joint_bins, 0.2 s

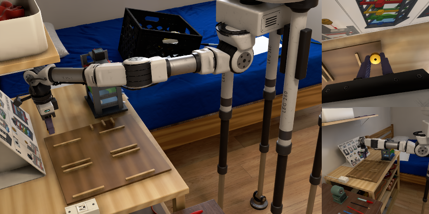R joints 6 95 102 49 78 86 -45, 828 -338 55, -2 1 -100, -16 -99 -1, 25. Torso joints 601. Base. Camera 1178 928 878, -47 -71 -52, -81 58 -5

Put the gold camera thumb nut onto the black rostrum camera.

124 139 124 147 123 133 94 36 128 128 128 128
